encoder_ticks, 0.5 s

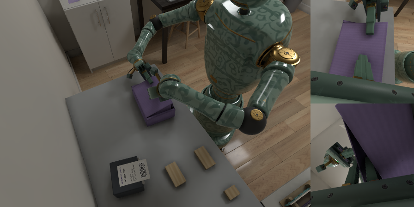R joints 69 45 -72 90 -34 55 -3, 529 -59 91, 0 100 -3, -32 -2 -95, 16. L joints 99 31 -83 92 -96 76 -62, 547 24 111, 1 -58 -82, -99 10 -8, 0. Torso joints 240. Base. Camera 781 512 799, -24 -52 -82, -89 46 -3
2828,2557,1230,3074,1661,2670,2010,16,3174,2404,1104,3093,954,2917,1347,0,240,0,0,2048

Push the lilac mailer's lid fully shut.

2812,2657,1259,3036,1652,2831,1932,16,3171,2405,1102,3095,948,2911,1351,0,239,0,0,2048
